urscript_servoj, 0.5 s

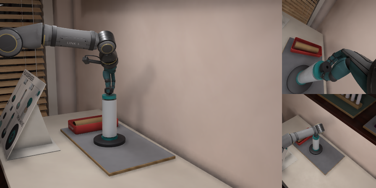R joints 12 59 2 38 34 69 -73, 656 -18 988, 0 0 -100, 60 80 0, 31, tips 13 17 104, 18 60 105, 4 60 105. Torso joints 554. Base. Camera 148 -1105 1241, 50 84 -22, 86 -51 1
servoj([0.2107, 1.0329, 0.0268, 0.6617, 0.5956, 1.2040, -1.2811])
rq_move(158)
set_thumb([0.013, 0.017, 0.104])
set_index([0.018, 0.060, 0.105])
set_middle([0.004, 0.060, 0.105])
set_torso([0.554])
set_base([0.000, 0.000, 0.0000])

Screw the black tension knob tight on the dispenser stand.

servoj([0.1394, 0.8327, -0.0589, 1.0089, 0.6239, 0.9046, -1.0720])
rq_move(211)
set_thumb([0.014, 0.038, 0.099])
set_index([0.018, 0.046, 0.102])
set_middle([0.004, 0.053, 0.103])
